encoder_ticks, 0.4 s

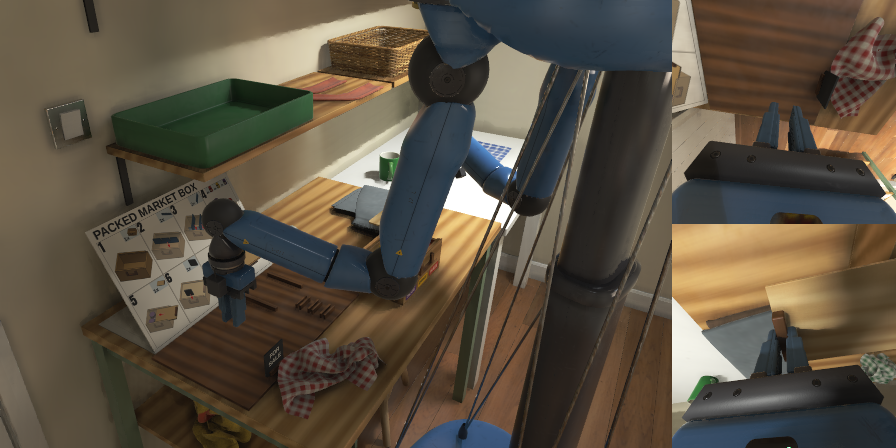R joints 14 1 107 6 -98 -26, 472 -293 127, 20 5 -98, -22 98 0, 13. L joints 35 4 106 0 -110 70, 388 429 132, 0 0 -100, -97 -26 0, 18. Torso joints 757. Base. Camera -367 870 815, 63 -61 -48, -69 -72 0
2211,2063,3271,2114,933,1756,13,2441,2096,3251,2045,796,2846,18,757,0,0,2048

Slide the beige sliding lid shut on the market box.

2336,2055,3276,2131,921,1645,0,2441,2096,3251,2045,796,2846,28,757,0,0,2048
